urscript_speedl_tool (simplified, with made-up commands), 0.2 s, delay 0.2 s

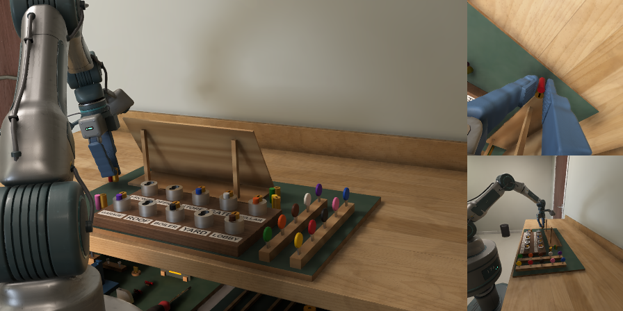R -309 454 1363, 17 98 -2, 9 0 100, 14. Camera 498, -1 30 95, 100 5 0

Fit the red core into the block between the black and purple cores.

speedl(in_tool([-0.071, -0.108, -0.069, -0.08, 0.03, -0.49]), a=5)
rq_move(255)
